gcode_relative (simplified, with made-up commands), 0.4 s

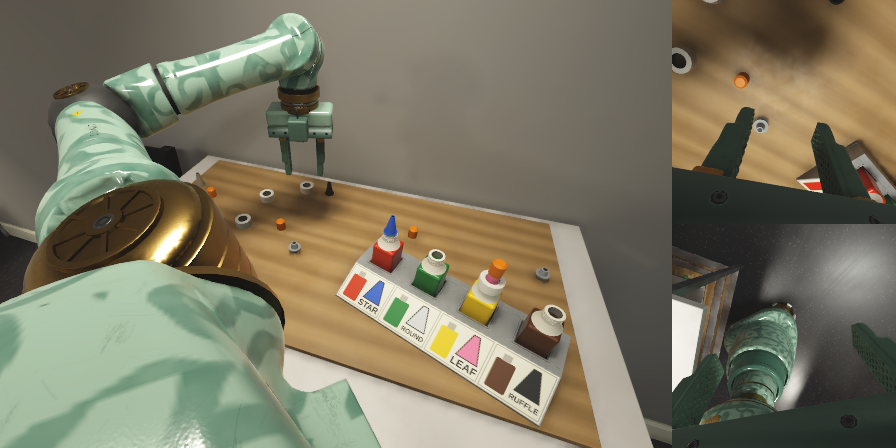R 366 -319 267, 0 1 -100, -22 -98 -1, 110. L 299 581 163, -1 -1 -100, 87 -48 0, 50. Base. Head 63 42. Camera 113 75 497, 33 66 -67, 89 -45 0

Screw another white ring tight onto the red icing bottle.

T2 G91 G1 X-31.4 Y79.3 Z-42.9 A0.2 B0.0 C9.8 S50.3
